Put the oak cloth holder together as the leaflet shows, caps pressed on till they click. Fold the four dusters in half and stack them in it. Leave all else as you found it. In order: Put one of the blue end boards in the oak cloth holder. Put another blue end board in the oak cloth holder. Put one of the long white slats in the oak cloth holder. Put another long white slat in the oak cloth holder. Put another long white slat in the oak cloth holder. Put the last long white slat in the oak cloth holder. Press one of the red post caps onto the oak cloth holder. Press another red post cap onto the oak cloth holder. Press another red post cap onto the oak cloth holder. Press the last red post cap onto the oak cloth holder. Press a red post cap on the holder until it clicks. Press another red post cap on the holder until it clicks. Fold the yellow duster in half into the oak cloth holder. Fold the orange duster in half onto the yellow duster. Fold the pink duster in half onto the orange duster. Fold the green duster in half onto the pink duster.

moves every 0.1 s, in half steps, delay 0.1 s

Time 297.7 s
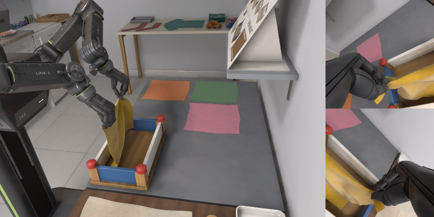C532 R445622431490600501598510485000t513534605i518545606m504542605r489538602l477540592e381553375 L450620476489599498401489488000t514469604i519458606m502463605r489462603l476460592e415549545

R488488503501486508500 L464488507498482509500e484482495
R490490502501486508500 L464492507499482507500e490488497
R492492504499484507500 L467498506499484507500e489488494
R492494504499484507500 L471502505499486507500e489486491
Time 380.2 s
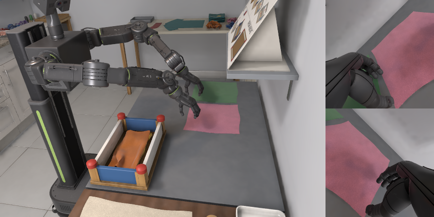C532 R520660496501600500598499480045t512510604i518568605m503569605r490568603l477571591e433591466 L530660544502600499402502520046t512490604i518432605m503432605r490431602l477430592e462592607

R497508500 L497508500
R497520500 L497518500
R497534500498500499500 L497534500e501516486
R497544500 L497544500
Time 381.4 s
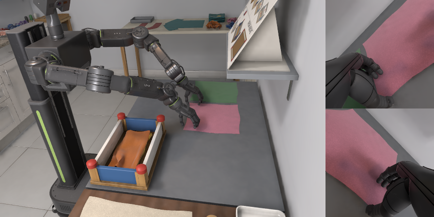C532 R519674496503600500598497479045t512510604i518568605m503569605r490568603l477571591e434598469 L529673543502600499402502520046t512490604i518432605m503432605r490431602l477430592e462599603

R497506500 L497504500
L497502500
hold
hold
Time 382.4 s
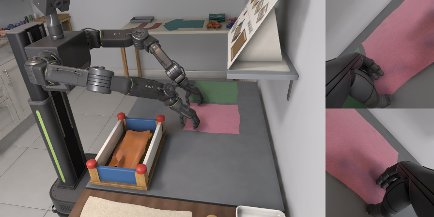C532 R520675496502600499598498479040t512512604i518564606m503565605r490564603l477565591e435599470 L530675543502600500402501520038t512486604i518436605m503435605r490436602l477434592e462600602

R504502498t500505500i500494500m500495500r500494500l500494500 L503500500t500496500i500505500m500504500l500505500
R503502500t500505500i500494500m500495500r500495500l500495500 L503500500t500496500i500506500m500504500r500506500l500505500
R503502500t500505500i500494500m500495500r500496500l500495500 L506500499t500496500i500506500m500504500r500506500l500505500
R503502500t500505500i500493500m500495500r500495500l500495500 Lt500495500i500506500m500504501r500506500l500505500
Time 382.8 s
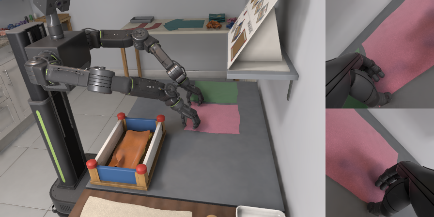C532 R521675496502600499598498479031t512515604i518559606m503560605r490557602l477558591e435600471 L531675543501600500402501520030t512482605i518440606m503440605r490442602l476440592e462600601

R503502500t500505500i500493499m500495500r500495500l500495500 L503502500t500495500i500507500m500504501r500506500l500505500
R503502500t500505500i500492499m500495500r500495500l500495500 L503502500t500495500i500507499m500505500r500506500l501505500
R503502500t500506500i500492499m500495500r500495500l500495500 L503502500t500495500i500508500m500506500r500506500l501505500
R503502500t500506500m500495500r500495500l501495500 L503502500t500495500i500508499m500506500r500506500l500505500
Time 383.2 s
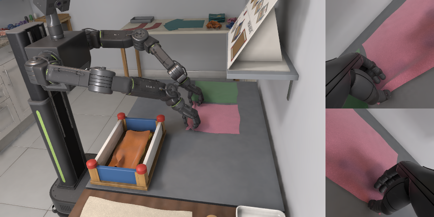C532 R522674496502600499598498479022t512519605i518553606m503554605r490551602l476552591e435601471 L532674543502600500402502520020t513477605i518445606m504445606r490449603l476446592e462601601

R504502498t500508500i500494500m500495500r500495500l501495500 L504502498t500494500i500508500m500506500r500506500l500505500
R504502498t500509500i500494500m500495500r500495500l500495500 L504502498t500494500i499509499m500506500r500506500l500505500
R504504498t501510499i500494500m500495500r500495500l500495500 L504502498t500494500i499509499m500506500r500506499l500505500
R504504498t500505499i500493499m500494500r500495500l500495500 L503502500t500494500i500509498m500506500r500505499l500505500
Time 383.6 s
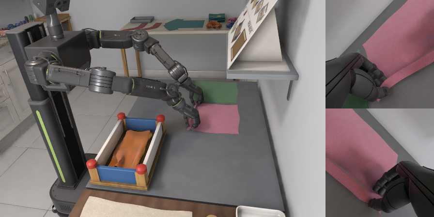C532 R523674495502600499598498479013t512521606i518547606m503548606r490545602l477546592e435601472 L533674543502600500402502520007t513472605i518452607m504452606r490456603l477452592e462602599

R504504498i500493498m500494499r500495500l500495500 L503502500t500494499i500508497m500506499l500505500
R503504500m500494500r500496500 Lt500496499i500506498m500507499r500502500l500505500
Rt501507499i500499500m500498500 Lt500495499i499503499m500503499
Rt502518495i499495498m500498498 Lt501484495i499509497m500503498
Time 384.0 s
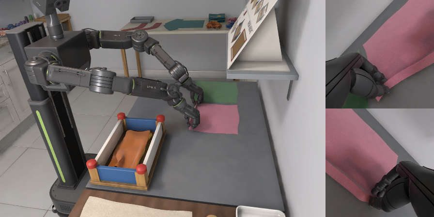C532 R524674495502600499598498479005t512522605i518539605m503541605r490540602l476541592e436602473 L534674542501600500402501520001t513471606i518457606m503458606r490461602l476458592e462602599

Rt503530490i498489495m500495497 Lt502473489i498515494m501505496
Rt504535484i498485492m501493495 Lt504466483i497519491m501508495
Rt504532485m501493496
Rt504532485m501492496
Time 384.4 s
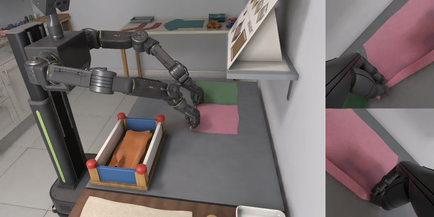C532 R524674495502600499598498479000t512528605i518539605m503541605r490539602l476540592e436602473 L534674542501600500402501520000t513469605i517459605m504457605r490461602l476460592e462602598

Ri498484492
hold
Lt504467483
hold
Rm500491495
hold
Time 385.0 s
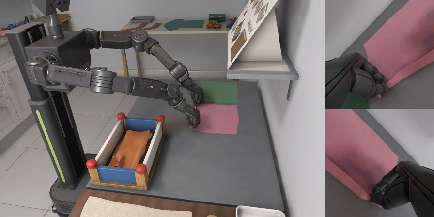C532 R524674495502600499598498479000t512528605i517540605m504541605r490539602l476540592e436602473 L534674542502600500402502520000t512468605i519459605m505456606r490461602l476460592e462602599

hold
R498500499 L497500500
R498498499502498501500 L497498500
R498492499 L497492500
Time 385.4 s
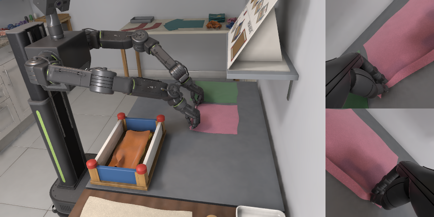C532 R524674495502600499598498479000t512528605i517540605m505541605r490539602l476540592e436602473 L534674542502600500402502520000t512468605i519459605m505456606r490461602l476460592e462602599

R496486499 L497486500499500502500
R496480499500500503500 L496478502
R494474501 L496472502
R493466502 L493464502502500501500
